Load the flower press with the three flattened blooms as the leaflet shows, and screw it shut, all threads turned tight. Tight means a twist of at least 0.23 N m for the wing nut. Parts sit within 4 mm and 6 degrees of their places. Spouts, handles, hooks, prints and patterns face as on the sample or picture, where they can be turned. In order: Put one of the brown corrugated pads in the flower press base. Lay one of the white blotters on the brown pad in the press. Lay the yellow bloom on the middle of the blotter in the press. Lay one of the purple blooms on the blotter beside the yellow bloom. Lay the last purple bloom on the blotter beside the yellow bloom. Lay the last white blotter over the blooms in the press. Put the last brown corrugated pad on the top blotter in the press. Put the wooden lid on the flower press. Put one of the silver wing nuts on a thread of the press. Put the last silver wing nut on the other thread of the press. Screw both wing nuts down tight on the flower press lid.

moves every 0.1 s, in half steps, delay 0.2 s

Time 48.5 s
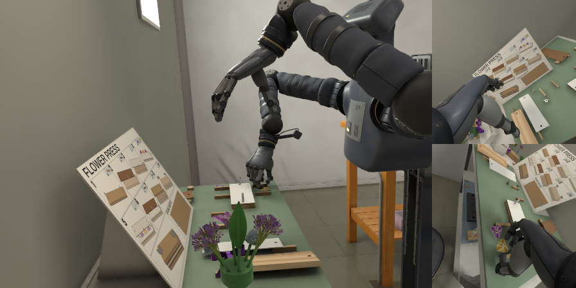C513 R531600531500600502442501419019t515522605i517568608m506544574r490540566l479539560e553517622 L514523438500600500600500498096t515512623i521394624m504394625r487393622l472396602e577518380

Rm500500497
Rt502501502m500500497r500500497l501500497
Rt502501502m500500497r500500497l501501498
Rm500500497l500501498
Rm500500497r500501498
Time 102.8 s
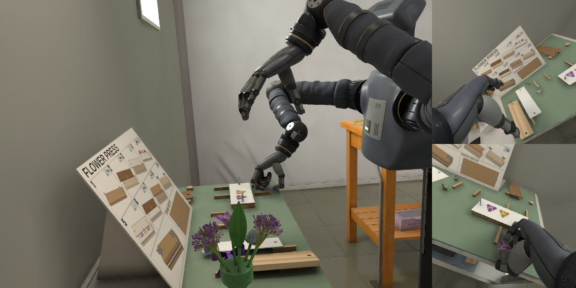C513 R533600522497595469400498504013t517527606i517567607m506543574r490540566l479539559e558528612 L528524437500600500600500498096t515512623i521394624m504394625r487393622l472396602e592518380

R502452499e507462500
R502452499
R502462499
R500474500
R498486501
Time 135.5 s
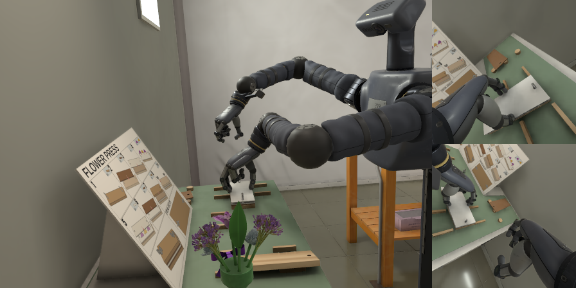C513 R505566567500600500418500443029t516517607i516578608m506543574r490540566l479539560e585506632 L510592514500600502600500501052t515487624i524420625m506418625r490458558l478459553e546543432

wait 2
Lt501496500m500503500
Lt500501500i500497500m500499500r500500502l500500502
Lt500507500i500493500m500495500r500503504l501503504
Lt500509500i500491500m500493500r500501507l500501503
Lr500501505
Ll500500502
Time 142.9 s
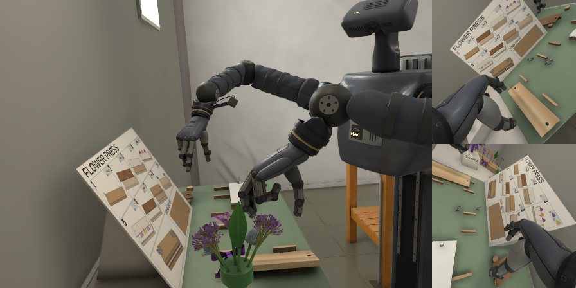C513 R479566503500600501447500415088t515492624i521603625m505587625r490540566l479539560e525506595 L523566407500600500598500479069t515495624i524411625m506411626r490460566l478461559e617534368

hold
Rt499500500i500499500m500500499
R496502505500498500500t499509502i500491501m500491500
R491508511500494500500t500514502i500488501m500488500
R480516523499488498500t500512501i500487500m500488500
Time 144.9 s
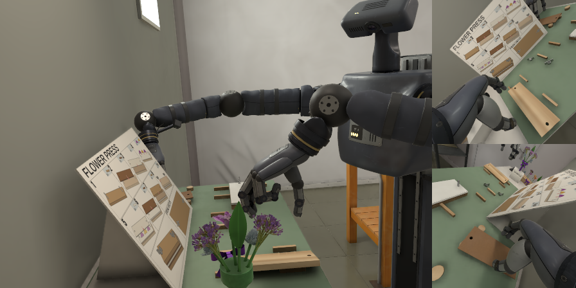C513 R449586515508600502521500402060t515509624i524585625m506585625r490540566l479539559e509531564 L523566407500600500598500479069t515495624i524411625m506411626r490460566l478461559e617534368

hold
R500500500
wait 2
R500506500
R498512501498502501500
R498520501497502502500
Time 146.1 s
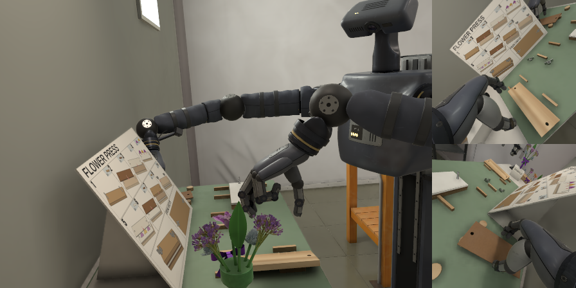C513 R448592515506600500520498402061t515509624i524585625m506585625r490540566l479539559e509535565 L523566407500600500598500479069t515495624i524411625m506411626r490460566l478461559e617534368

R501512502
R501508502
R501506502
hold
Rt500505500i500496500m500496500
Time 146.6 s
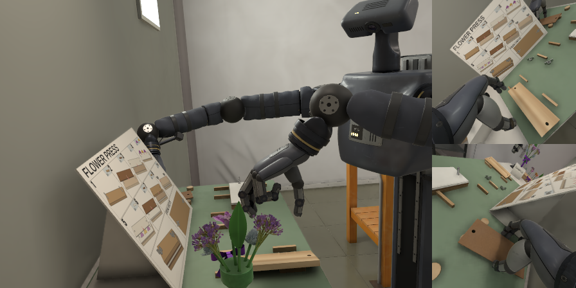C513 R448596515506600500520498402061t515509624i524585625m506585625r490540566l479539559e509537565 L523566407500600500598500479069t515495624i524411625m506411626r490460566l478461559e617534368

Ri500495500m500495500
R500504500499500498500i500499500m500499500
Rt500505500i500501500m500501500
hold
Rt500505500
Rt500503500i500498500m500498500
Rt500507500i500496500m500496500r500500498l500500498
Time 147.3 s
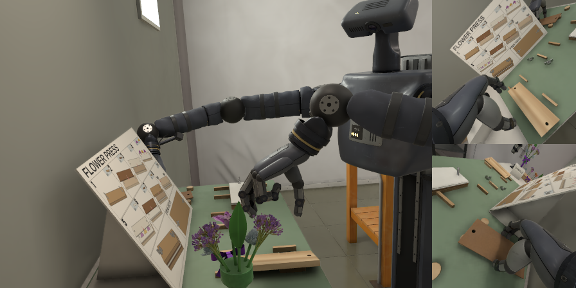C513 R448596515506600499520498402059t515510624i524584625m506584625r490540566l479539559e509537565 L523566407500600500598500479069t515495624i524411625m506411626r490460566l478461559e617534368

Rt500508500r500500497
Ri500496500l501500497
Rt501507500i499496500m500496500r500500497
Rt501507500r500500497l501501498
Rl500500498
R500504500t501507499i500498500m500496499r500500497l500500498
R500500500l500500498
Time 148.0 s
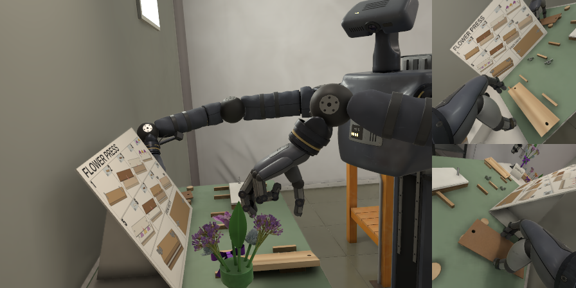C513 R448595515506600499520498402053t515513625i523580625m506582626r490540562l479539556e509537565 L523566407500600500598500479069t515495624i524411625m506411626r490460566l478461559e617534368

R500492500
R501480502r500501499l500501498
R501464502
R502456499
R502464499r499501499l500501499
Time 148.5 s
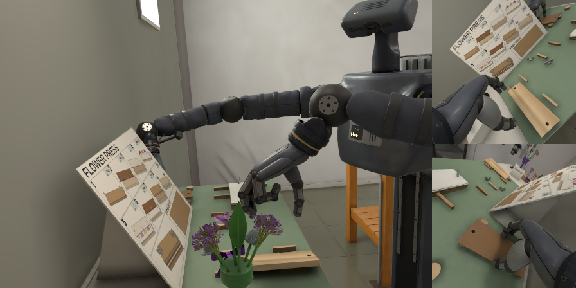C513 R448594515507600499520498402052t515514624i523580626m506582625r490540559l479540553e509536565 L522567407500600500598500479069t515495624i524411625m506411626r490460566l478461559e617534368

R502476499
R500486500
hold
R500500500
hold
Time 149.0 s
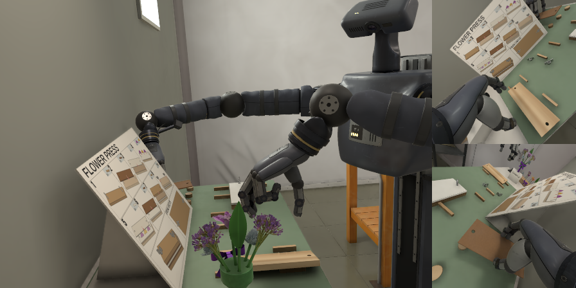C513 R448585515507600499520498402052t515514624i523580626m506582625r490542558l478541552e509532566 L523566407500600500598500479069t515495624i524411625m506411626r490460566l478461559e617534368

hold
R500494500
R500486500
R504476502500506500500
R508472504501512502500
R515472512501522502500
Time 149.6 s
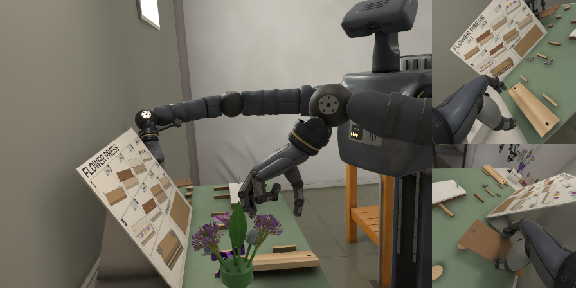C513 R448583515507600499519498402052t515514624i523580626m506582625r490542558l478541552e509532566 L523566407500600500598500479069t515495624i524411625m506411626r490460566l478461559e617534368

R523478516503534501500
R529484519504544502500e534470590
R535492520502550503500e542470592
R540494517502554503500
R543494507501552502500
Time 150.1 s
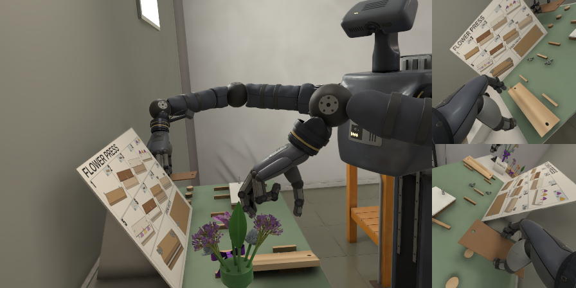C513 R454578519505600500489501401052t515514624i523580626m506582625r490542558l478541552e515525584 L522566407500600500598500479069t515495624i524411625m506411626r490460566l478461559e617534368

R548490489501548502500
R555488470501546502500
R563484450501542502500e514460507
R569482437501540502500e506448487
R571480430500538500500e494460473
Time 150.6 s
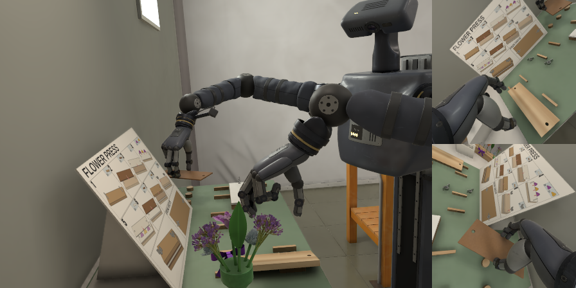C513 R467575516502600500446501416052t515514624i523580626m506582625r490542558l478541552e525518600 L523566407500600500598500479069t515495624i524411625m506411626r490460566l478461559e617534368

R571480430500538500500e484474462
R569482430501540502500
R567482431501538502500
R561482437500534500500
R552484448498528501500
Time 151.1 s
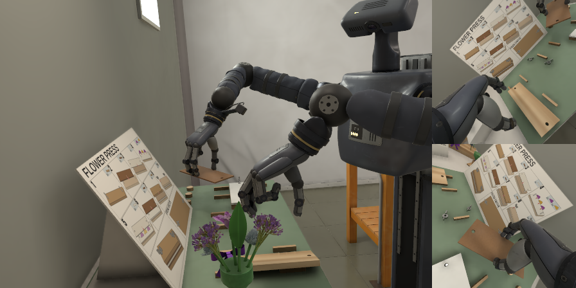C513 R486570498500600501419501441052t515514624i523580626m506582625r490542558l478541552e523508592 L523566407500600500598500479069t515495624i524411625m506411626r490460566l478461559e617534368

R535490467500520500500
R521494481500512500500e498480468
R509498492500506500500
R503500498
hold
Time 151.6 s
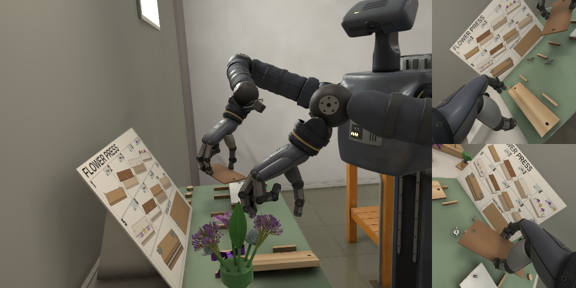C513 R496567487499600500409500458052t515514624i523580626m506582625r490542558l478541552e520500577 L523567407500600500598500479069t515495624i524411625m506411626r490460566l478461559e617534368

hold
B500500496
B500500485
B500500469
R498500504 L498500504 B500500453
B500500441
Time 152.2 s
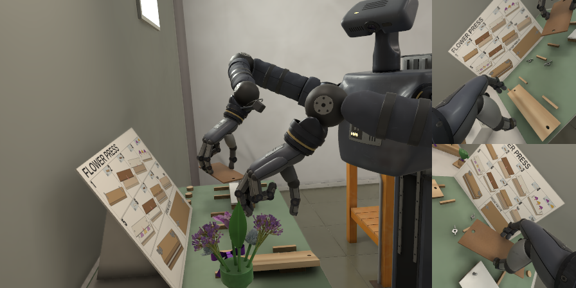C513 R496567490499600501408500461052t515514624i523580626m506582625r490542558l478541552e521499578 L520566410499600500597500476069t515495624i524411625m506411626r490460566l478461559e615534368

R499500506 B500500434
R502500503498502501500 L499498503 B500500431
B500500433
R500500500500500500500 B500500438
B500500448
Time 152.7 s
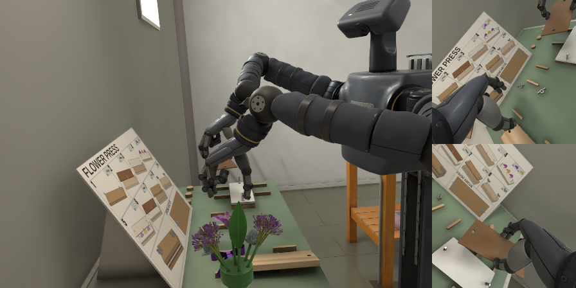C513 R496567523499600500401499484052t515514624i523580626m506582625r490542558l478541552e539499601 L500566439500600500589500454069t515495624i524411625m506411626r490460566l478461559e584534375

B500500460
R501498497 B500500475
R501498494 L502500496
L503500493
hold
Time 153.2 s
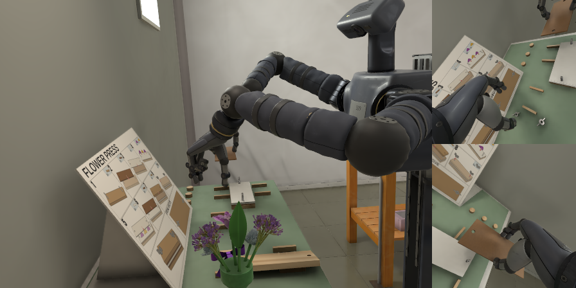C513 R500567544500600500400500500052t515514624i523580626m506582625r490542558l478541552e557499615 L490566460500600500581500441069t515495624i524411625m506411626r490460566l478461559e561534385

hold
L499500503
hold
hold
hold
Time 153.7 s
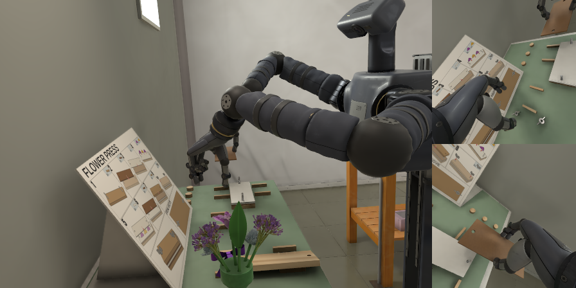C513 R500567543500600500400500499052t515514624i523580626m506582625r490542558l478541552e557499615 L491566459500600500581500441069t515495624i524411625m506411626r490460566l478461559e562534385

R505504489
R509512477
R515522458
R522530439
R528538423e454498432
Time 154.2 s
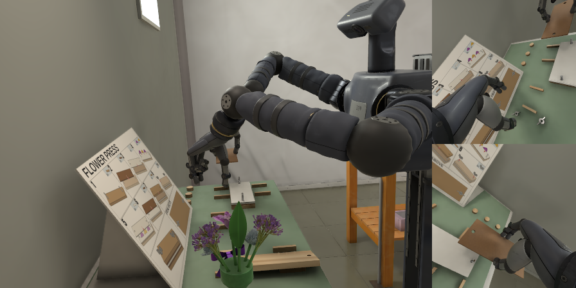C513 R501569539499600500400499499052t515514624i523580626m506582625r490542558l478541552e556499613 L491566459500600500581500441069t515495624i524411625m506411626r490460566l478461559e561534385

R533542416e451500420
R530542422e455508422
R524538436498502501500
R517530457
R510522476500500500500
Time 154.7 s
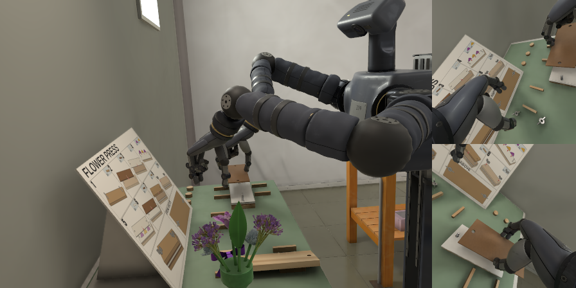C513 R508580519499600500400499499052t515514624i523580626m506582625r490542558l478541552e544500595 L491566459500600500581500441069t515495624i524411625m506411626r490460566l478461559e561534385

R505514489
hold
R500502500
hold
hold
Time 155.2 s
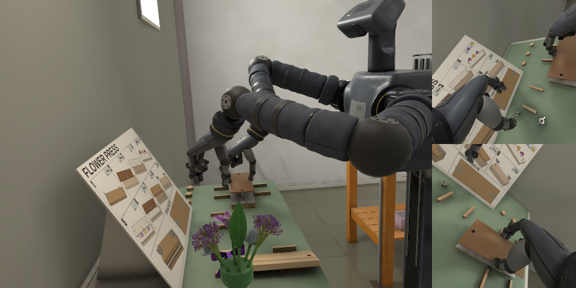C513 R510584514499600500400499500052t515514624i523580626m506582625r490542558l478541552e539503588 L491566459500600500581500441069t515495624i524411625m506411626r490460566l478461559e561534385

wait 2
R499500503
R499502503498500501500
R499504503499500503500
R499504503499500503500
R501506502
R501508502498500501500
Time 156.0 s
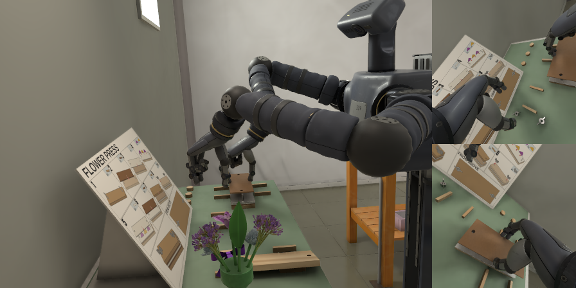C513 R510585514498600500400498500052t515514624i523580626m506582625r490542558l478541552e539503588 L491566459500600500581500441069t515495624i524411625m506411626r490460566l478461559e561534385

R500512500
R500516500
R500518500
R500520500
R500518500
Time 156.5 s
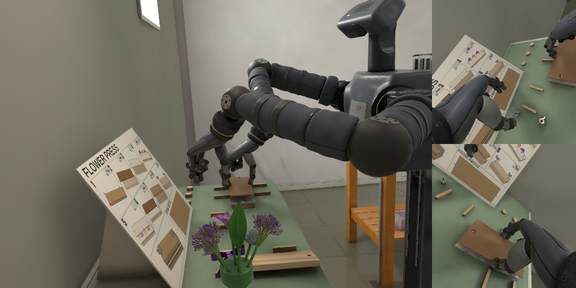C513 R510588514497600499400497500052t515514624i523580626m506582625r490542558l478541552e538506588 L491566459500600500581500441069t515495624i524411625m506411626r490460566l478461559e561534385

R500512500
hold
hold
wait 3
Rt500505500i500499500m500497500l500500501 L506502491500506500500t500507500i500493500m500493500
Rt500499500i500503500m500501500r500500503 L514506478497514499500
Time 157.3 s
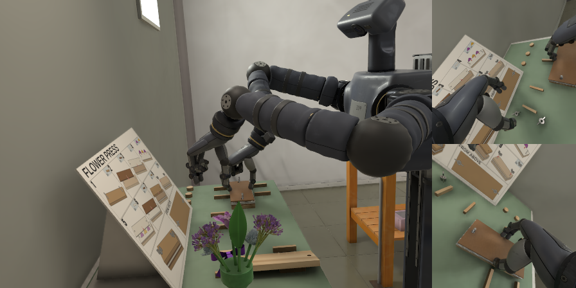C513 R510591514497600499400497500052t515514624i523580626m506582625r490542558l478541552e537508588 L491566459500600500581500441069t515495624i524411625m506411626r490460566l478461559e561534385

Rt500493500i500508500m500505500r500499504l501498505 L528512459496524501500
R500500500t500491500i500509500m500507500r500499507l501498507 L541518443494534499500
L552522427493544497500
R502498499r500500504 L557524416492550496500
R502492499e503488498 L557526413492552496500
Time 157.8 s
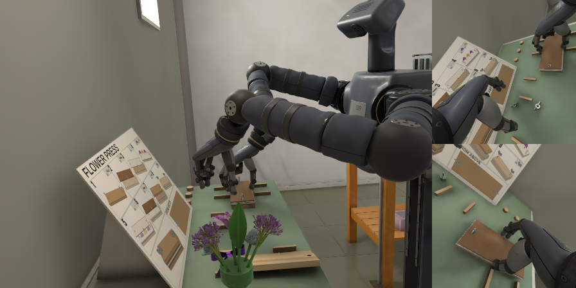C513 R510591514497600499400497500062t515509624i524586626m506586625r490541562l479540556e537508588 L496569451499600497569498428082t515502624i524404625m506404626r490460566l478461559e569535380

R501482502 L559526415492552496500
R500470507501498502500 L559526415491552494500
R500460514500496500500 L556528419493550493500
R498456533500490500500 L546532433493542493500
R495456554502482499500e543476572 L536538449494532494500
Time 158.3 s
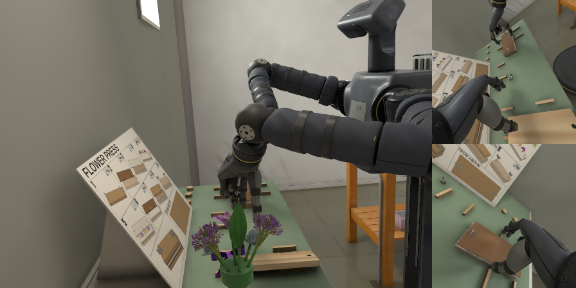C513 R510588515497600499400497499069t515505624i524589626m506589626r490541566l479539559e539505589 L512576427500599490528490404083t515502624i524404625m506404626r490460566l478461559e585536373

R492462578502474499500e560484597 L522536468495520496500
R490468593502470499500e573498612 L510532483498510497500
R491470602501468497500e585510616 L504522495
R491472602501468497500e591514603 L500512500
R491472602502468499500 L500504500498500501500
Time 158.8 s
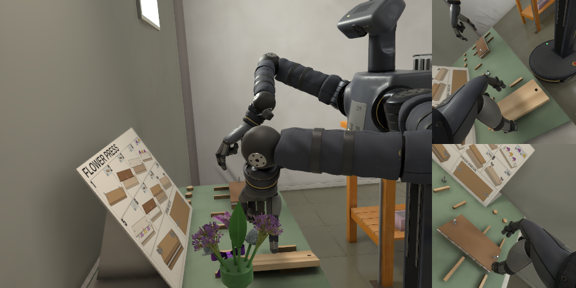C513 R509577531498600500402498481069t515505624i524589626m506589626r490541566l479539559e552501611 L521585414501599486501486401083t515502624i524404625m506404626r490460566l478461559e591537371

R491472598502466499500e585542580 L500502500
R491474588502470499500e570554564
R494478577502474499500e556542544
R493486555502482499500e539520527
R495490532501488502500
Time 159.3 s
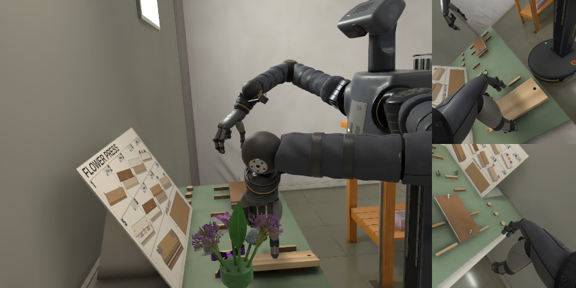C513 R506569558499600499412499453069t515505624i524589626m506589626r490541566l479539559e576510634 L521587414500599485501485401083t515502624i524404625m506404626r490460566l478461559e591537371

R499496513
R501500504502498499500
hold
R500500500
hold
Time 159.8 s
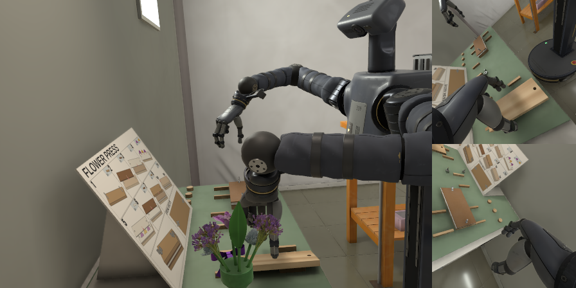C513 R506567567499600500417499444069t515505624i524589626m506589626r490541566l479539559e582514638 L521587414500599485501485401083t515502624i524404625m506404626r490460566l478461559e591537371

hold
L500506500
L501514502
L499520503
L500526500497500499500
L500526500
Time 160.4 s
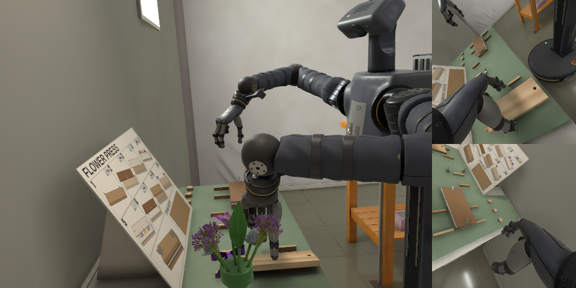C513 R506567567499600500417500444069t515505624i524589626m506589626r490541566l479539559e581513638 L521589414500599485501485401083t515502624i524404625m506404626r490460566l478461559e591537371

L502522499
L501518497
L501514497
L500508500
hold
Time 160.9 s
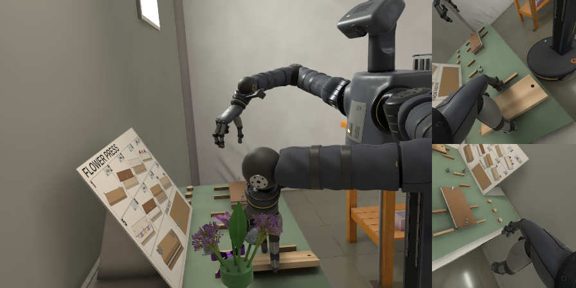C513 R506567567499600500417500444069t515505624i524589626m506589626r490541566l479539559e581513638 L521595414501599484501484401083t515502624i524404625m506404626r490460566l478461559e591538371

Lt500495500i500504500m500504500
Lt500488500i500512500m500512500
Lt500488500i500512500
Lt500488500i500512500m500512500
Lt500498500i499499500m500499499r500500499
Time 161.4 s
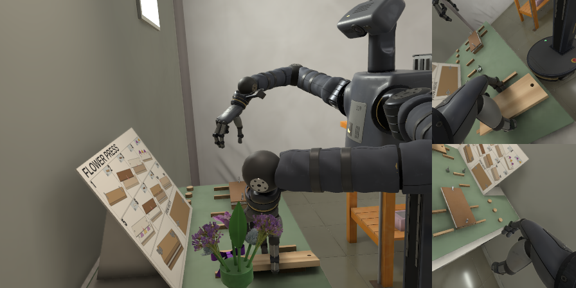C513 R506567567499600500417500444069t515505624i524589626m506589626r490541566l479539559e581513638 L521596414501599484501484401069t515495624i524412625m506411626r490460566l478461559e591539371

Lt501492500i499501500m500500499r500500497l501500498
Lt501486500i499503500m500502499
Lt501487500i500505500m500505500r500500497l501499497
Lt501487500i500509500m500508500r500500497
Lr500500497l501500498
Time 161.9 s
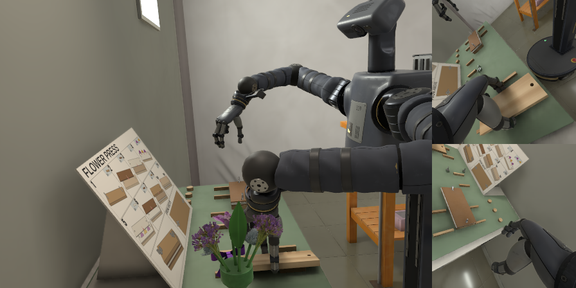C513 R506567567499600500417500444069t515505624i524589626m506589626r490541566l479539559e581513638 L521596414501599484501484401066t515493624i524412625m506412625r490460564l479461558e590539371

Lr500500497l500500498
Lt500486499r500500497l500500498
hold
Li499507500r500499497l500499498
L500498500
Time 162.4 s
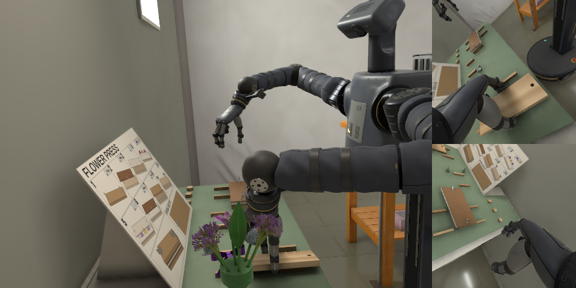C513 R506567567499600500417500444069t515505624i524589626m506589626r490541566l479539559e581513638 L521596414501599484501484401065t515493624i524413625m507413625r491460559l479460554e590539371

L500490500
L500478500r499499499l500499498
L500464500
L500456500
L502460499r500499499
L502472499
